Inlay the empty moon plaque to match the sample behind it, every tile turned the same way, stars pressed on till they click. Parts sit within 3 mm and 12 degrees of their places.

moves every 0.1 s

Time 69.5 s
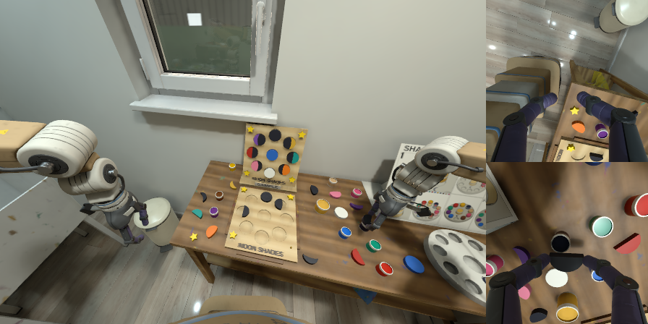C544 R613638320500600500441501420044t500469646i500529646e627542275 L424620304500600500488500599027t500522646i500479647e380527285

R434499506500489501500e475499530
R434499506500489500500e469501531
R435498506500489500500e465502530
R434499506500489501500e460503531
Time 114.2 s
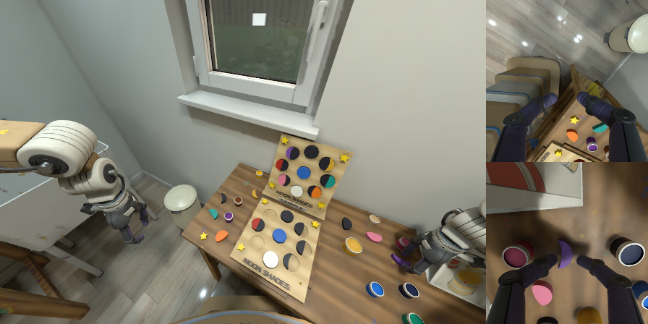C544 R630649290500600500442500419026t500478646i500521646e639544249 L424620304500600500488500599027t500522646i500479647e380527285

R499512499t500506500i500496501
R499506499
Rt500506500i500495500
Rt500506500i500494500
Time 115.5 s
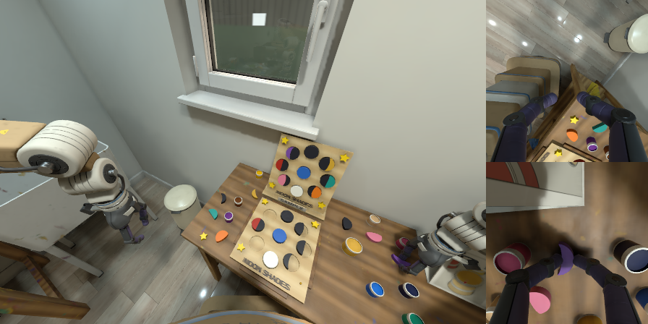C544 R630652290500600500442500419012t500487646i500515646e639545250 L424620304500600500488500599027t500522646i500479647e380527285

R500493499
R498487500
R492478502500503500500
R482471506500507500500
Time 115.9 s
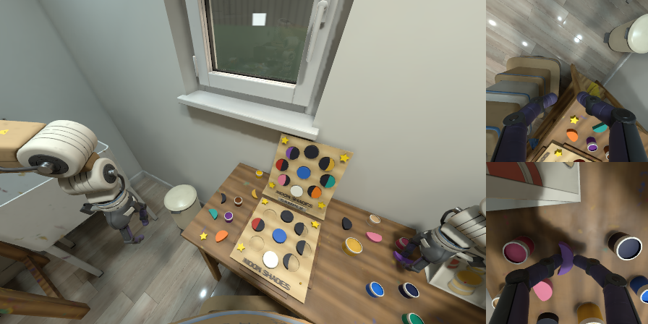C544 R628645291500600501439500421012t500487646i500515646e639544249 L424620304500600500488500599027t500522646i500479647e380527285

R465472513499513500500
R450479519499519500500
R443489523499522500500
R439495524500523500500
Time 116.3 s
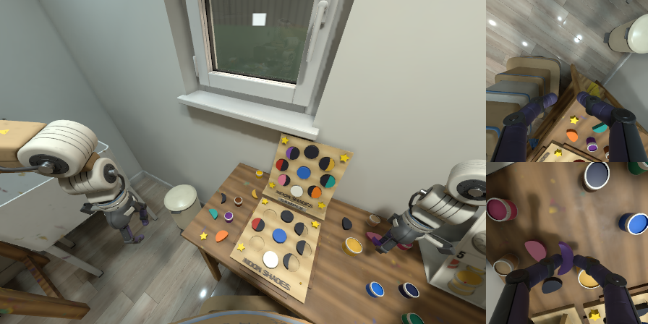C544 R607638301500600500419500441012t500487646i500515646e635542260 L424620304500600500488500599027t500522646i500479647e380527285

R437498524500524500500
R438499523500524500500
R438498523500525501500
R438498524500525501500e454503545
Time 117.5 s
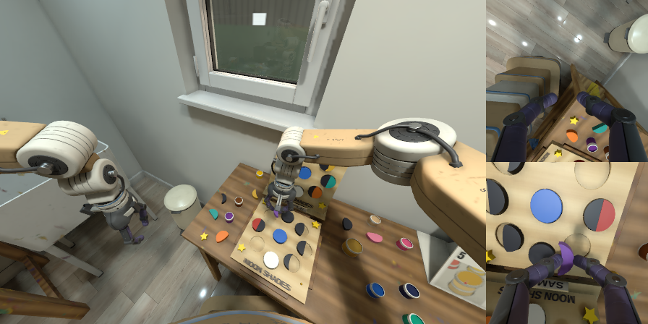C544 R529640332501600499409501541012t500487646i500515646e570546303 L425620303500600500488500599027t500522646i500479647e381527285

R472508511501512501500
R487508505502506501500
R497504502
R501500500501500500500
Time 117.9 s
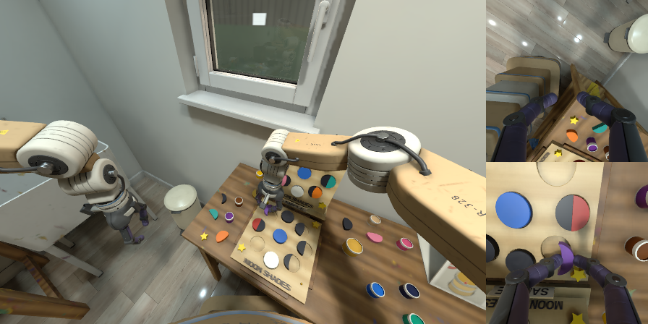C544 R523643335500600500413500549012t500487646i500515646e559549302 L425620303500600500488500599027t500522646i500479647e381527285

hold
R502499498
hold
R502500498
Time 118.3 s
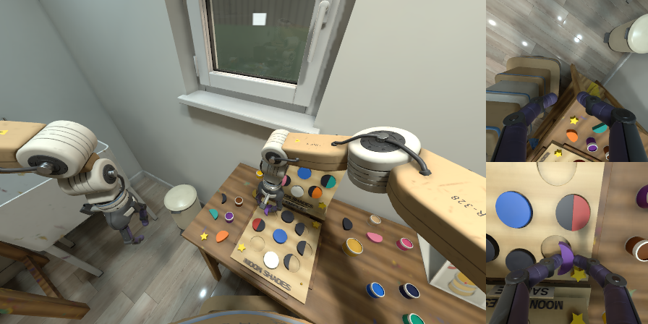C544 R523643335500600500413500549012t500487646i500515646e559549302 L425620303500600500488500599027t500522646i500479647e381527285

R503505497
R505510496500499500500
R504510497
R502508498
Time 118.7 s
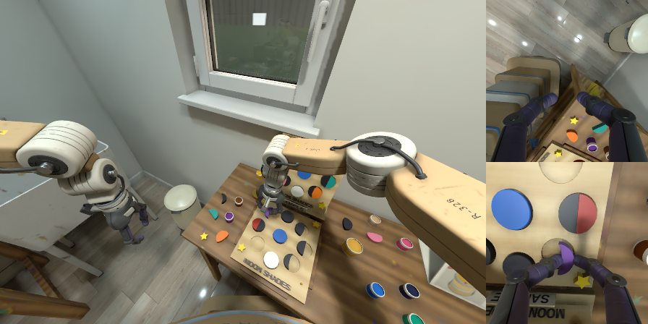C544 R524647334500600500412500548012t500487646i500515646e560552302 L425620303500600500488500599027t500522646i500479647e381527285

R501505499
R500503499t500507498i500490497
R500501498t500502499i500497499
Rt500499500i500501500
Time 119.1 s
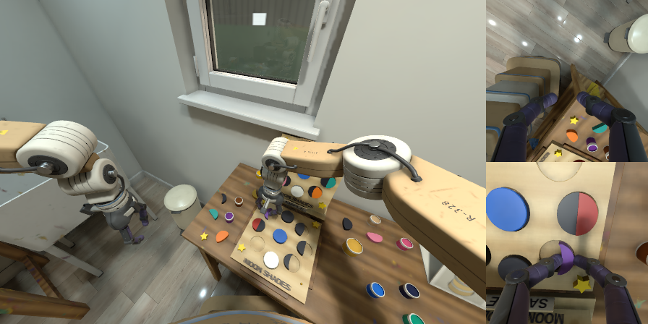C544 R524649334500600500412500548014t500486646i500516647e559553301 L425620303500600500488500599027t500522646i500479647e381527285

Rt500497500i500503500
Rt500496500i500504500
hold
Rt500497500i500501500
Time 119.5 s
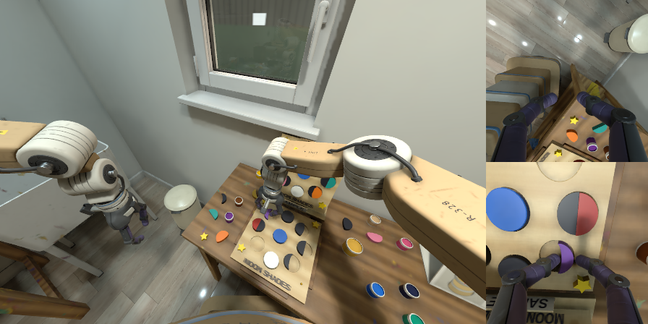C544 R524649334500600500412500548022t500482646i500520647e559553301 L425620303500600500488500599027t500522646i500479647e381527285

Rt500498500
Rt500498500
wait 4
R503499498
R504499497
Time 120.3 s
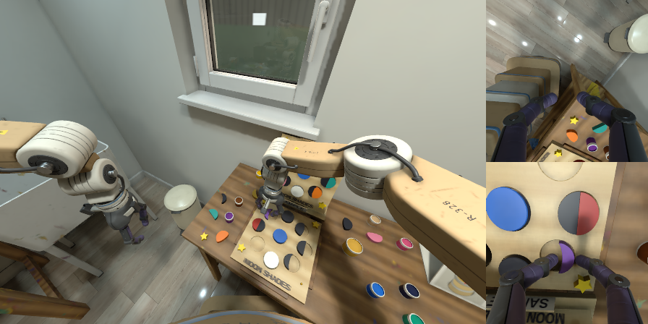C544 R524649334500600500412500548023t500480646i500520647e559553301 L425620303500600500488500599027t500522646i500479647e381527285

hold
hold
hold
R501494498
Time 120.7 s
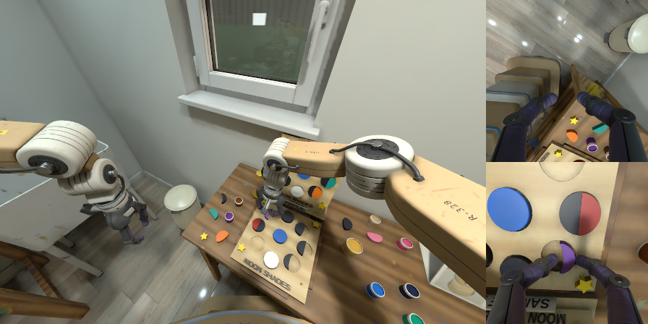C544 R525649334500600500412500548023t500480646i500520647e560553301 L425620303500600500488500599027t500522646i500479647e381527285

R502487498t500495500i500506500
R508478495500496500500t500483500i500517500
R516472490500491500500
R531473483500483500500
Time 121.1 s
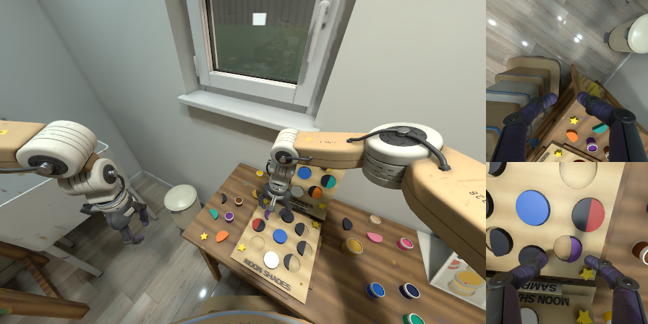C544 R529639331500600501408500539053t500465646i500534647e567548303 L425620303500600500488500599027t500522646i500479647e381527285

R545477477499475500500e550476500
R555486475499469500500
R559494477499466500500
R561498483499466500500
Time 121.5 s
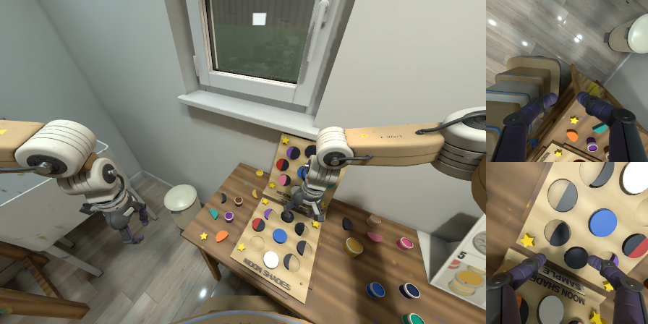C544 R552634322500600501400500493057t500463646i500536647e591539300 L425619303500600500488500599027t500522646i500479647e380527285

R562499487499465500500
R564499492499465499500
R564500497499465499500e537492477
R561503502499466500500e527495480
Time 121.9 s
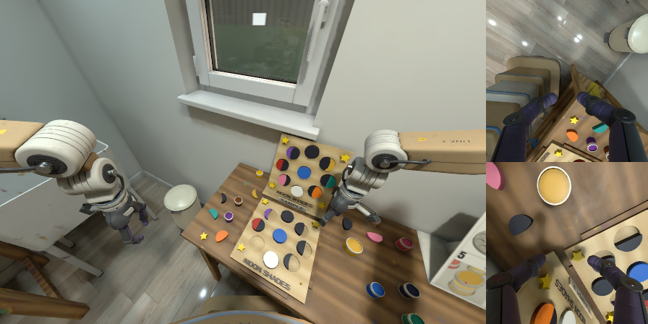C544 R580634320500600500417500444057t500463646i500536647e611536289 L424619303500600500488500599027t500522646i500479647e380527285

R560507506500467500500e524504481
R548514508501474499500e515510489
R535519507500481499500e504516497
R520517504500488499500e500515500
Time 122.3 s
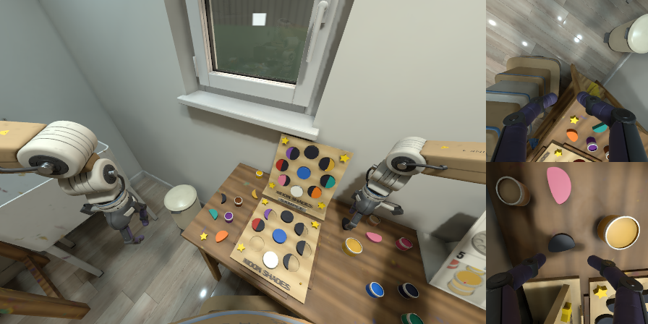C544 R599642323499600499442499419057t500463646i500536647e618540283 L424620303500600500488500599027t500522646i500479647e380527285

R507512501e499513501
R501506500e498507500
hold
hold
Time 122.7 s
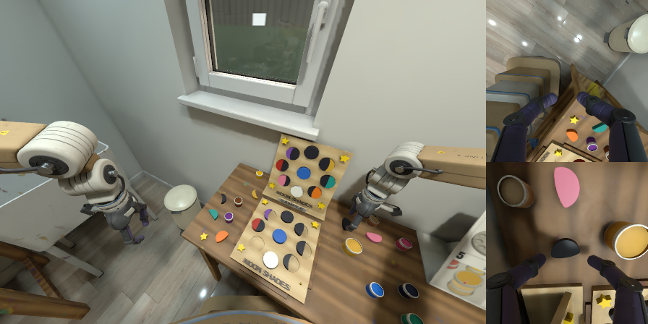C544 R600645323500600500443500417057t500463646i500537647e619543283 L424620303500600500488500599027t500522646i500479647e380527285

hold
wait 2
R499498499
R498498500
hold
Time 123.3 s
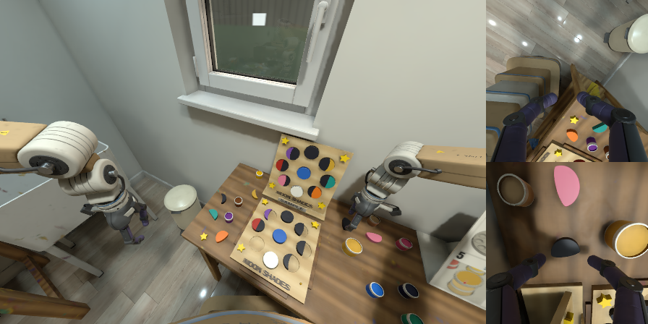C544 R599645324500600500443500418057t500463646i500537647e618543284 L424620303500600500488500599027t500522646i500479647e380527285

hold
hold
R500501499500494500500
R500504499500488500500
R501508500500486500500
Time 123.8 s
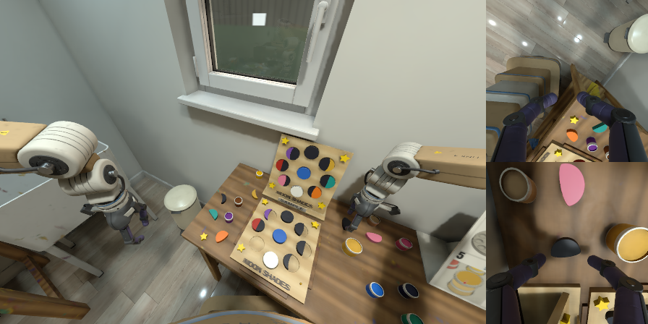C544 R599646324500600500451500413057t500463646i500537647e618543284 L424620303500600500488500599027t500522646i500479647e380527285

R501512500501486500500
R500513499501491500500
R500510499t500506500i500494500
R500506498t500502500i500497500
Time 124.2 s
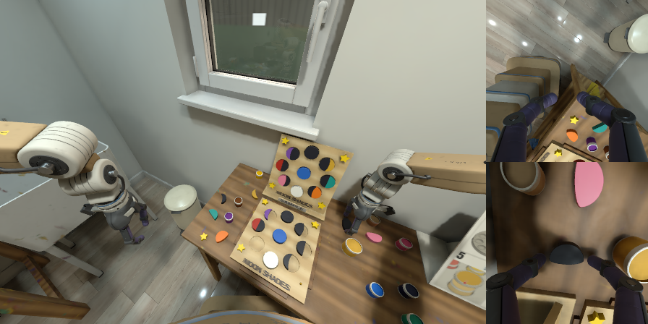C544 R600652324500600500463500407055t500464646i500536647e616546285 L424620303500600500488500599027t500522646i500479647e380527285

R500501499t500506499i500492499
Rt500505500i500494500
Rt500505500
Rt500502500i500497500
Rt500505499i500491498
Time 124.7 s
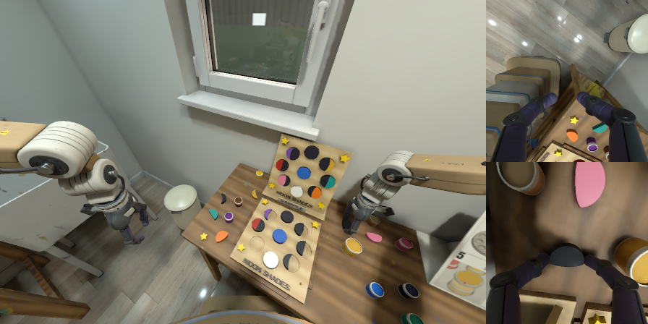C544 R600652324500600500463500407047t500468646i500531647e616547285 L424620303500600500488500599027t500522646i500479647e380527285

Rt500508498i500486496
hold
Rt500510498i500485497
Ri500486497
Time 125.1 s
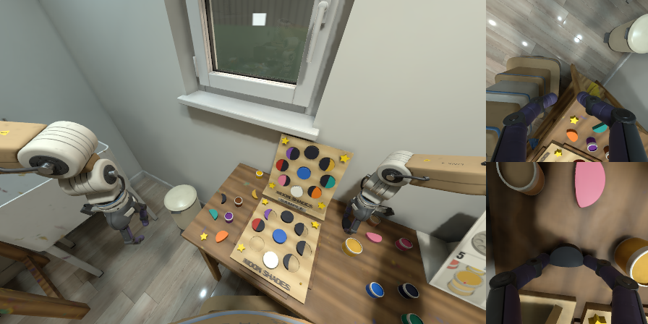C544 R600652324500600500463500407045t500468646i500530646e616547285 L424620303500600500488500599027t500522646i500479647e380527285

hold
hold
R500494499
R498487498
R492479493
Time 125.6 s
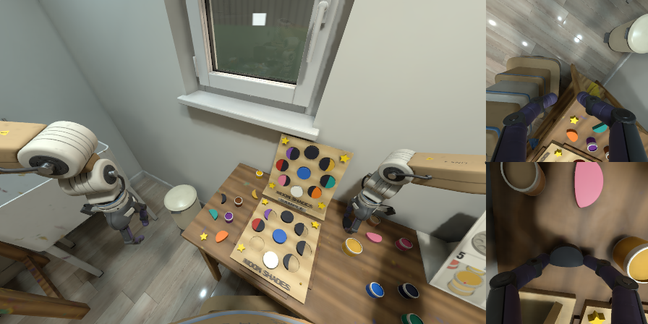C544 R600650324500600500463500407044t500469646i500530647e617545284 L424620303500600500488500599027t500522646i500479647e380527285

R484473485500501500500
R471474477500502500500
R457479471499502500500
R447487471499502500500e484494514 Le502500501
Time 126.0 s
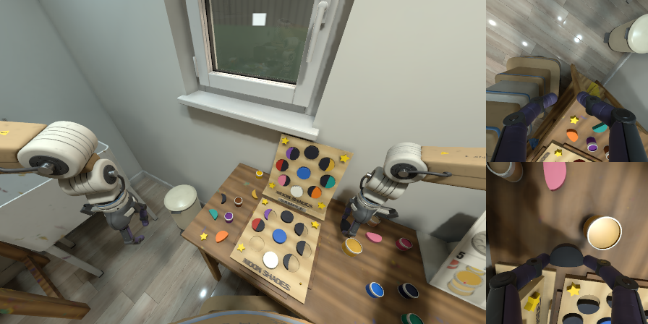C544 R587640315500600501461501408044t500469646i500530647e619540283 L424620303500600500488500599027t500522646i500479647e380527285

R441493475499503500500e473498523
R439497485499503500500e462503529
R438499495499503500500e452505531
R439499507499503501500e448506528
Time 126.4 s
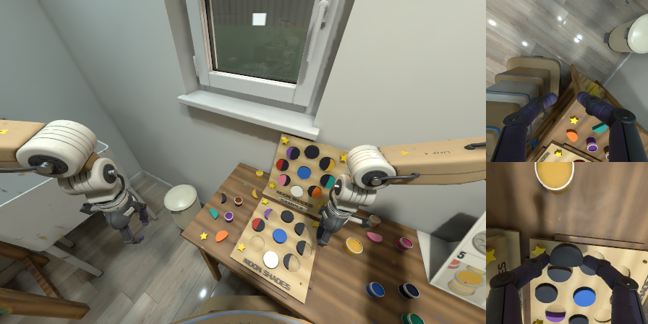C544 R562638309501600500457501410044t500469646i500530647e604540294 L424620303500600500488500599027t500522646i500479647e381526285

R440499519500503501500e444505524
R445500529500503501500e443505519
R451501535500503500500
R459504536
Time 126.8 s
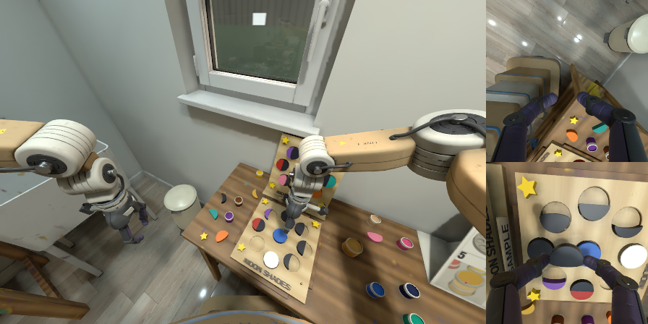C544 R538638321501600499453500412044t500469646i500530647e580542302 L425619303500600500488500599027t500522646i500479647e381526285

R468507533501501501500
R482507523502501501500
R492507513
R499504505
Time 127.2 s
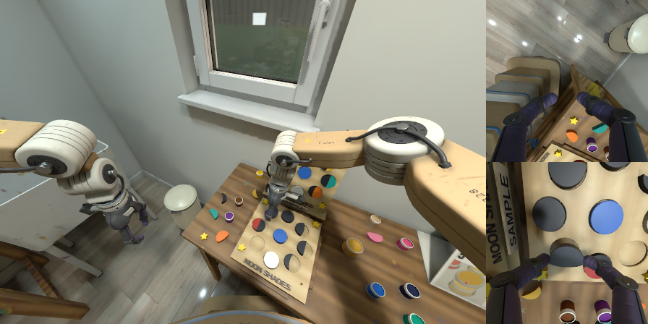C544 R528642331500600499451500413044t500469646i500530647e565546303 L425620303500600500488500599027t500522646i500479647e381526284

hold
hold
hold
hold
hold
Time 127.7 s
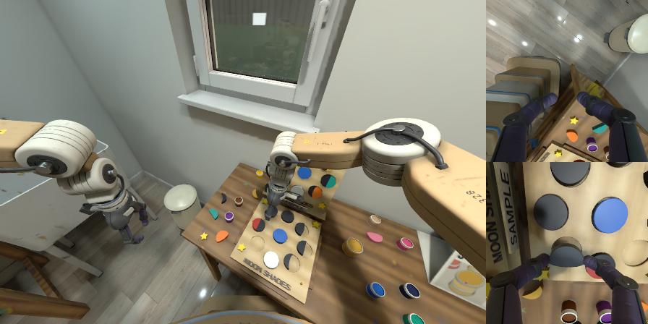C544 R528642332500600500451500413044t500469646i500530647e565546303 L425620303500600500488500599027t500522646i500479647e381526284

R503499498
hold
R502499498
hold
hold
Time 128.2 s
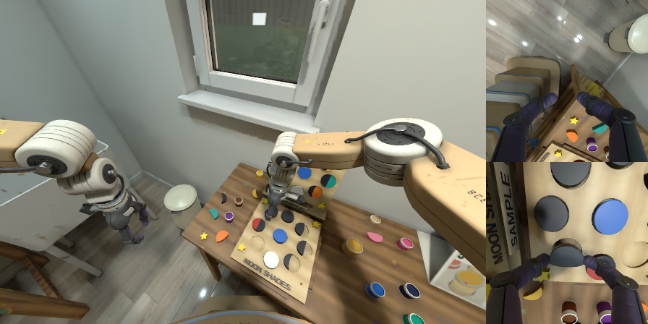C544 R528643332500600500451500413044t500469646i500530647e566546303 L425620303500600500488500599027t500522646i500479647e381526285

R502505498
R503510497
R503509497
R502506498
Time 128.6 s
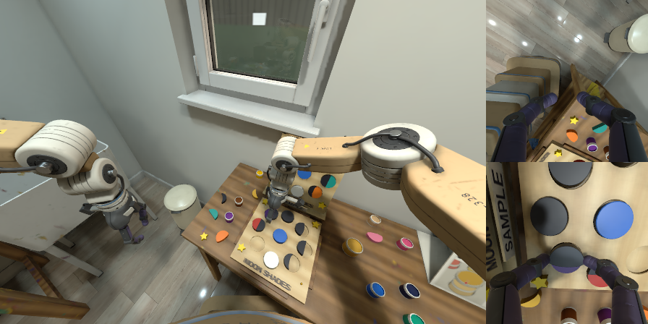C544 R529646331500600500451500413044t500469646i500530647e566548303 L425620303500600500488500599027t500522646i500479647e381526284

R499503499
R498501500
R499500500
R501501499
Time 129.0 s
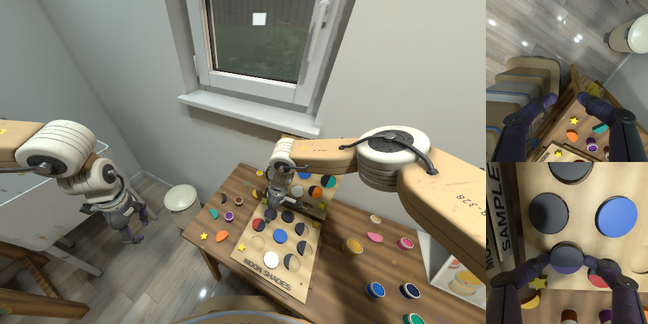C544 R528647332500600500451500413044t500469646i500530647e564549302 L425620303500600500488500599027t500522646i500479647e381526285

R501502498
R501502498t500508498i500490498
Rt500503499i500496499
Rt500499500i500501500
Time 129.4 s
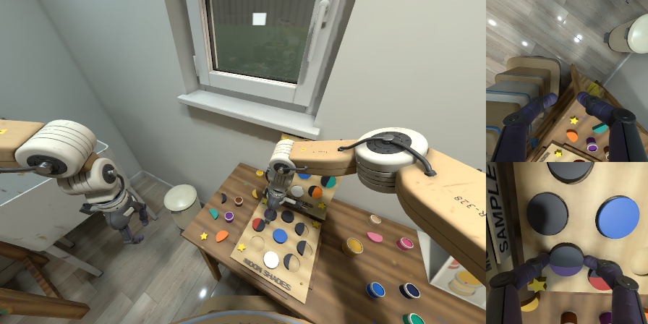C544 R528649332500600500451500413045t500468646i500530647e564550302 L425620303500600500488500599027t500522646i500479647e381526285

Rt500497500i500503500
Rt500496500i500503500
Ri500503500
Rt500499500
hold
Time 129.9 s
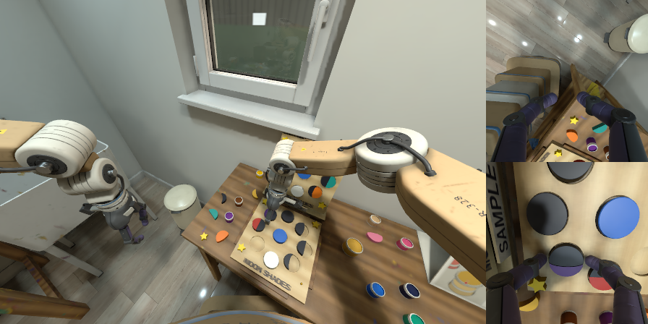C544 R528649332500600500451500413053t500464646i500533647e564550302 L425620303500600500488500599027t500522646i500479647e381526285

hold
hold
R502493499
R502488499t500506500i500494500
R502491498t500512500i500488500
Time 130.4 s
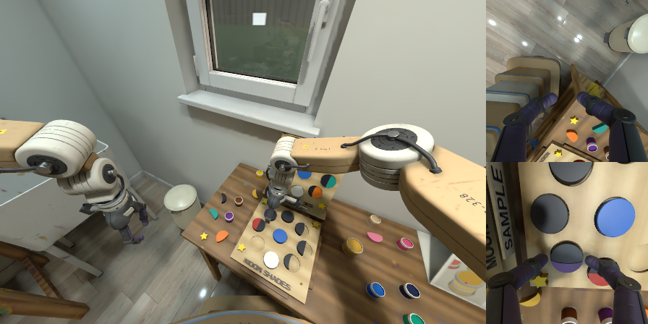C544 R528646332500600500451500413047t500467646i500531647e565549303 L425620303500600500488500599027t500522646i500479647e381526285

R503497497t500512500i500488500
Rt500512500i500488500
R502499499t500502499i500497499
Rt500506498i500492498
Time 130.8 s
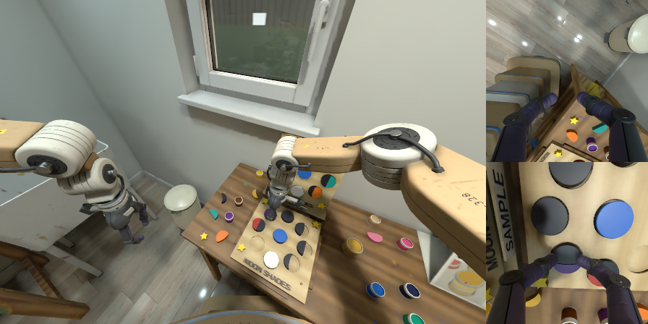C544 R529646332500600500451500413024t500479646i500520646e566548303 L425620303500600500488500599027t500522646i500479647e381526285

Rt500501500i500499500
Rt500505499i500494499
Rt500506499i500492498
R501501499t500499500i500501500
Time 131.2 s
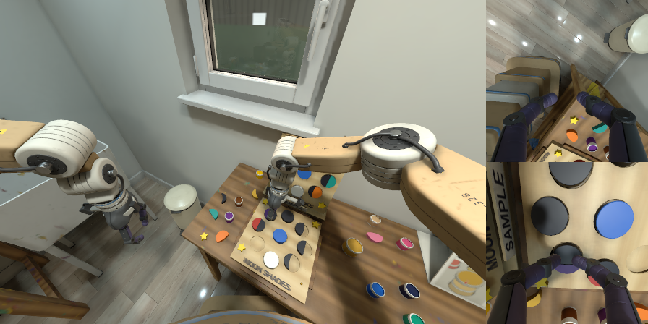C544 R529646332500600500451500413011t500485644i500513645e566548303 L425620303500600500488500599027t500522646i500479647e381526285

R501503498t500501500i500497500
R502502498t500500502i500502502
R502501498t500501500i500498500
R502500498t500505499i500493498
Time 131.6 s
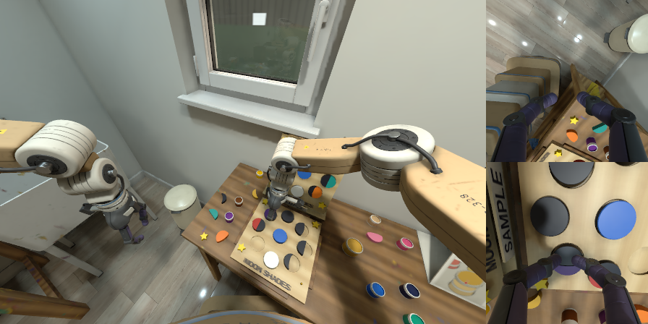C544 R529647332500600501451501413012t500484645i500513646e566549303 L425620303500600500488500599027t500522646i500479647e381526285

Rt500508497i500488495
Ri500490496
R501498498t500496502i500507503
R501492498
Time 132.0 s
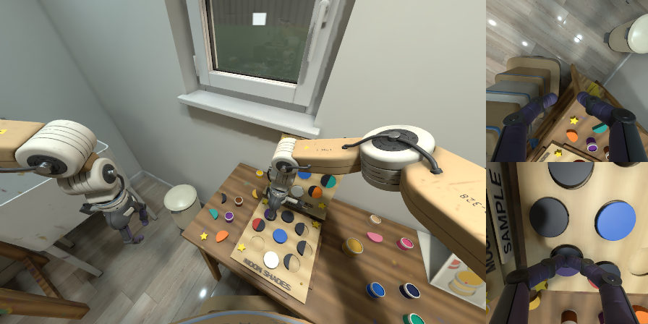C544 R529647331500600500451500413004t500488645i500509644e566549302 L425620303500600500488500599027t500522646i500479647e381526285

R502487499
R502489499
hold
hold
hold
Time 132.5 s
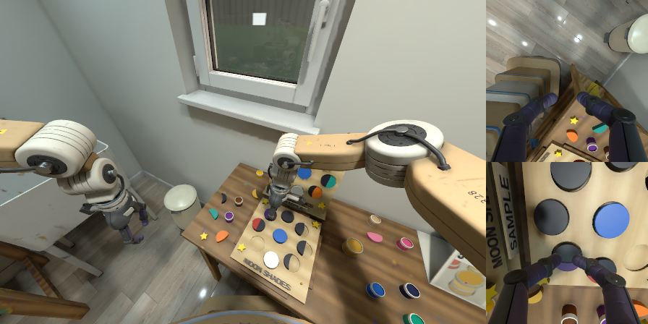C544 R529644331500600500451500413014t500484646i500515647e567547303 L425620303500600500488500599027t500522646i500479647e381526285

R503495497499498500500t500488500i500512500
R508490493500495500500t500478500i500522500
R522487486500488500500
R537487479500479500500
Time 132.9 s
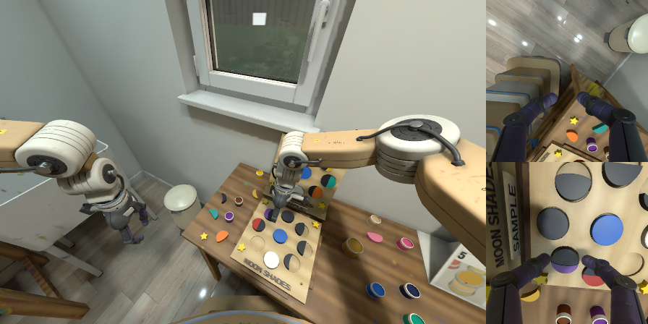C544 R534640329500600500460500408049t500466646i500532647e573544303 L425620303500600500488500599027t500522646i500479647e381526284

R549491475499472501500e549482494
R557495473499467500500
R562497474499465500500
R562499477499465500500
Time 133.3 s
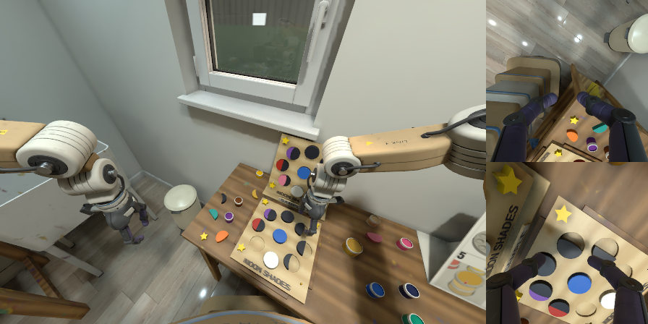C544 R557638318500600500507500400057t500463646i500536647e596537298 L425620303500600500488500599027t500522646i500479647e381527285

R563499481499464500500e554500472
R565499484500463500500e553505466
R565499488500464500500e547507463
R567499492500463499500e540505463
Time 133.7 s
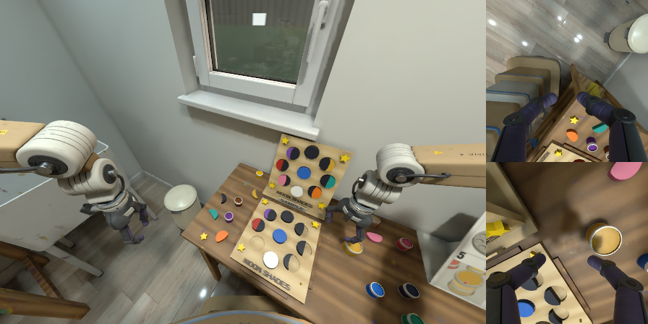C544 R585638311499600500557501418058t500463646i500537647e619538283 L424620303500600500488500599027t500522646i500479647e380527285

R566500496500464499500e531507466
R564502500500465500500e521506472
R557507501500469500500e512505481
R545510503500475499500e506508492 Le501500501
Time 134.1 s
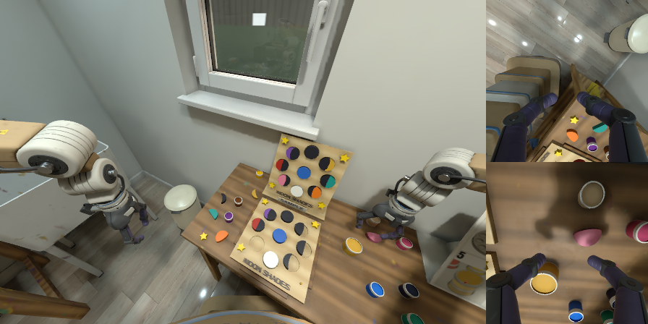C544 R612640311499600500590501456058t500463646i500537647e630540270 L424620304500600500488500599027t500522646i500479647e380527285

R527511502500484499500e500509498
R513509501501492499500e499507500
R504505500e499505502
hold
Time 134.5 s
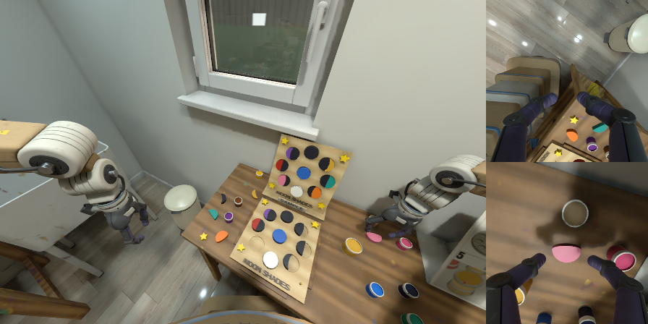C544 R620645312499600500596500471058t500463646i500537647e631543269 L424620304500600500488500599027t500522646i500479647e380527285

hold
hold
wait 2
R498498499
R496498499
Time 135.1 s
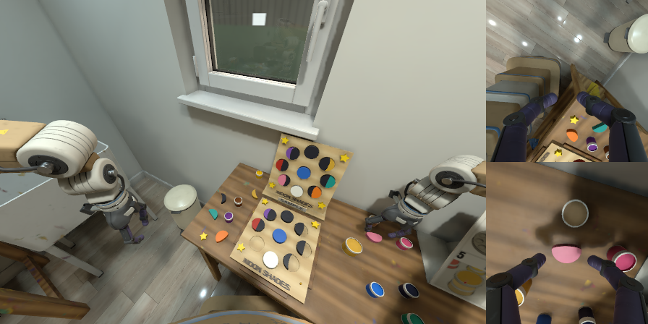C544 R620645312500600500596500471058t500463646i500537647e631543269 L424620303500600500488500599027t500522646i500479647e380526285

hold
hold
R500499499
R501506499
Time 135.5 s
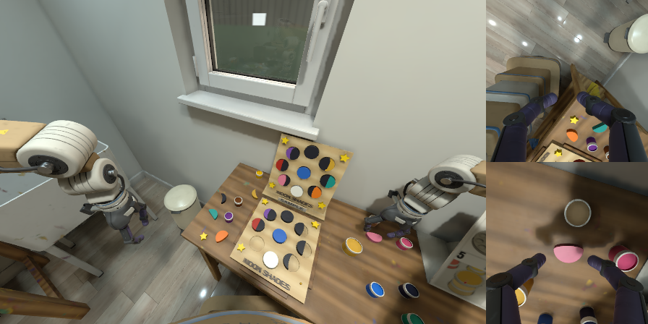C544 R620645312500600500596500471058t500463646i500537647e631543269 L424620303500600500488500599027t500522646i500479647e380526285

R501514499
R501515499
R500512499t500506500i500494500
Rt500502500i500497500
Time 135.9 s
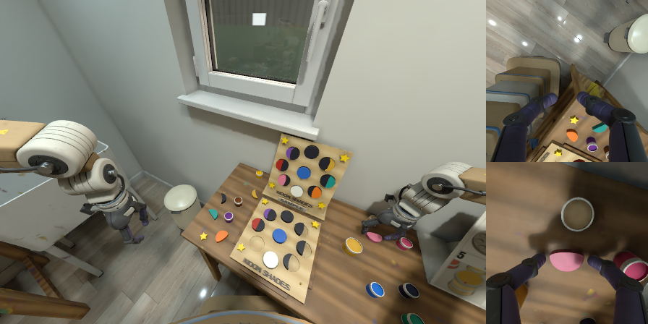C544 R620651312500600500596500471057t500463646i500537647e629546271 L424620303500600500488500599027t500522646i500479647e380526285

R499500499t500505499i500492499
Rt500505500i500495500
Ri500495500
Rt500501500i500498500
Rt500504499i500492498
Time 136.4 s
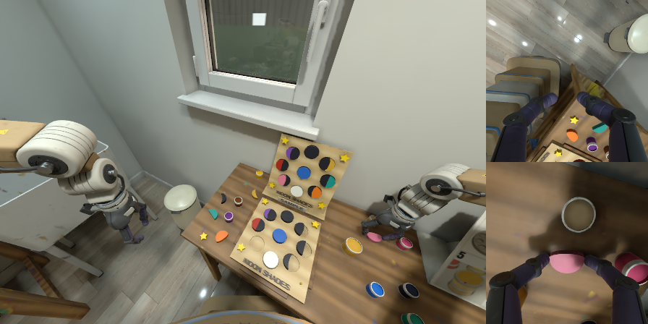C544 R620652312500600500596500471046t500468646i500530646e629547271 L424620303500600500488500599027t500522646i500479647e380526285

Rt500507498i500487497
Rt500508498i500486497
Rt500510498i500486497
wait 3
R499494499
R498488498
